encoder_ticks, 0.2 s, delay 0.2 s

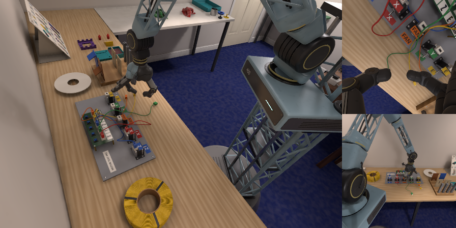R joints -13 48 -31 115 50 31 -37, 631 -120 152, 0 0 -100, 95 -30 0, 30, tips 0 -28 158, 30 122 160, 0 26 160, -30 123 159. Torso joints 665. Base. Camera 601 589 762, -14 -68 -72, -99 7 12
1898,2595,1693,3360,2617,2397,1625,30,0,-28,158,30,122,160,0,26,160,-30,123,159,665,0,0,2048

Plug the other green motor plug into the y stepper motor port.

1990,2619,1715,3424,2751,2338,1655,30,0,-28,158,30,125,156,0,26,160,-30,125,156,666,0,0,2048
